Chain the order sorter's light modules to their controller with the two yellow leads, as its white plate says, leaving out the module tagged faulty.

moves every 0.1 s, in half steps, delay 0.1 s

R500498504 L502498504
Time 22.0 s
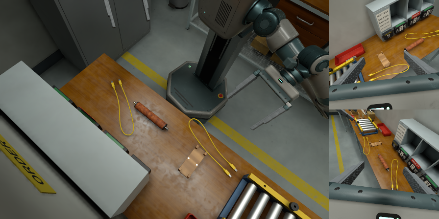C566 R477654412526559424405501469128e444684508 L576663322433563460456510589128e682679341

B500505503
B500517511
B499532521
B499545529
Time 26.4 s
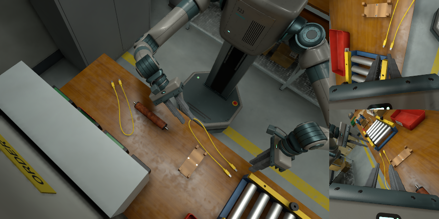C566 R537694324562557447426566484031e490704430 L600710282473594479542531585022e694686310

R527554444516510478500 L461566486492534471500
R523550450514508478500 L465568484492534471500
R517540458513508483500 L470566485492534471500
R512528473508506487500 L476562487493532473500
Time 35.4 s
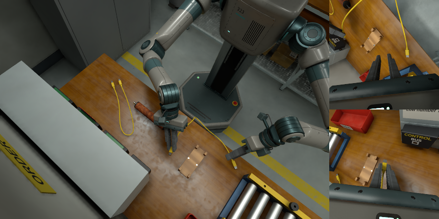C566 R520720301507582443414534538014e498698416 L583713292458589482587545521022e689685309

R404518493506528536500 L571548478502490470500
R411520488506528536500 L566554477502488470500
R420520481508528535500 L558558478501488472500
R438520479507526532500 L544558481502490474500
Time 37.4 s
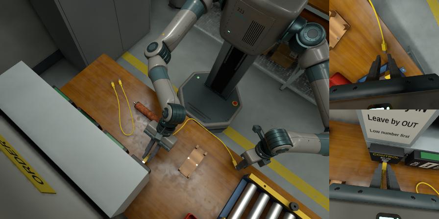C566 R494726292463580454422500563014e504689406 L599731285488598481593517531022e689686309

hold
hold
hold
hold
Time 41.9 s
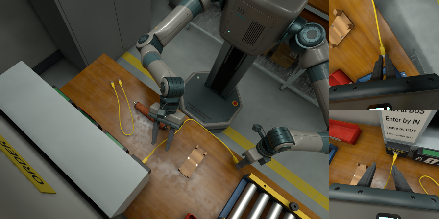C566 R510707302490581443414522546052e494688415 L596731286477595479589529535007e693687310

R551490527495482479500 L369458526498526543500
R553492526493480479500 L366466527498528543500
R553496526493480479500 L364472530498528543500
R555498525493482479500 L362472530496528544500
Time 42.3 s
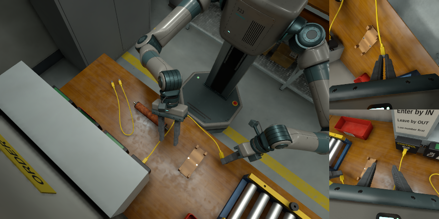C566 R518705306506580440413533536052e493693418 L575724290453587484584549521007e687691310

R555504524493482479500 L362474528496526544500
R555508517493482479500 L362474528496526544500
R553514512493482479500 L366472529498526543500
R544516504494482481500 L386472524497524541500
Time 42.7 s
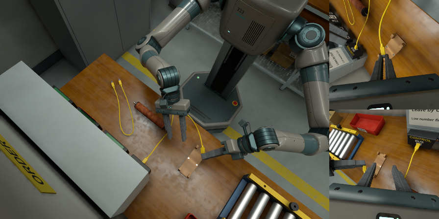C566 R527706310521576438414545525052e493699422 L552720294432573491572569508007e678698310

R537520496494484483500 L412476520498522537500
R528526484496488489500 L447482512498514526500
R525534474
R520532472
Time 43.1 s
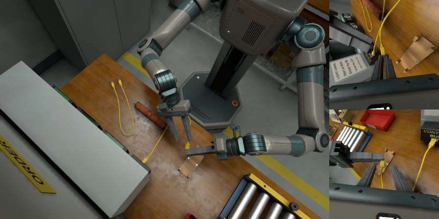C566 R534710309534571438417554516052e495705422 L536716297418557500557582499007e671704312

R514526478
R509516489
hold
hold
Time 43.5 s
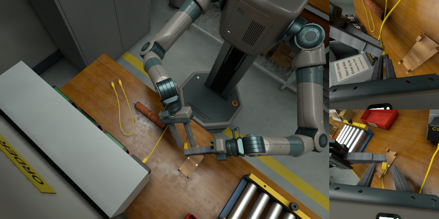C566 R537715305536571439417554515052e498706420 L535716297416555501555584498007e671705312

hold
hold
R499498503500500500460
R499498503500500500460
R499498503500500500460
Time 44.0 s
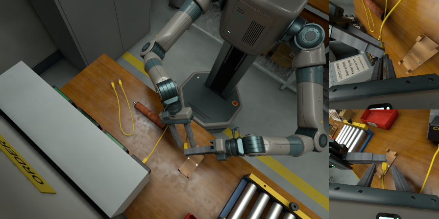C566 R537715304535571439417554515048e499707420 L535716297416555501555584498007e671705312

R501496504500500500483
hold
L499498503498500501500
L499498503
R499498503
hold
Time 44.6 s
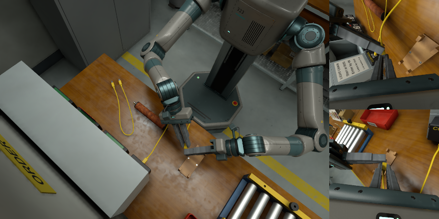C566 R537715304535571439417554515014e499706420 L535716297416555501555584498007e671705312

hold
L499498504500500500515
hold
hold
hold
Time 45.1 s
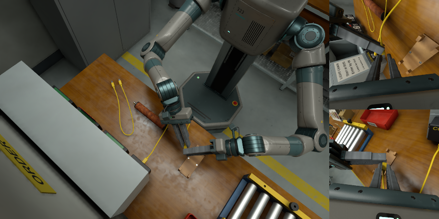C566 R537715304535571439417554515014e499706420 L535716297416555501555584498022e671705312

hold
L505494502
R499498504500502500500 L513490502
R485500505502506506500 L526480502
R467504509503514514500 L535474503499500498500
R438508515505520521500 L534474501496496493500
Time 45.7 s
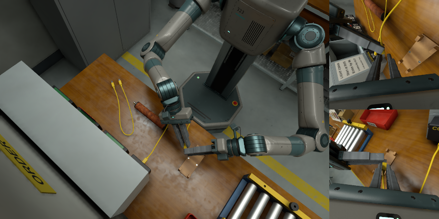C566 R536715304534571439417554516014e499706420 L537715297416555501555584498022e673704312

R410512522507524527500 L528478503493492486500
R385514529510528530500 L523482505490488478500
R370516534510528530500 L522484503490484470500
R364516536510528530500 L524482502488480464500
